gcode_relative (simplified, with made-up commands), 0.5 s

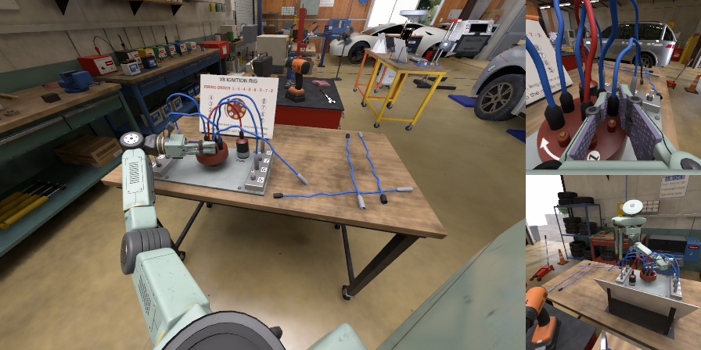R 835 -145 987, -26 -95 -15, -96 26 5, 18. Base. Head -29 41. Camera 230 -40 1352, 66 -36 -66, -48 -88 0

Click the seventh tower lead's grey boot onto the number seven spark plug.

G91 G1 X1.0 Y2.3 Z1.6 A0.0 B0.0 C0.0 S32.9
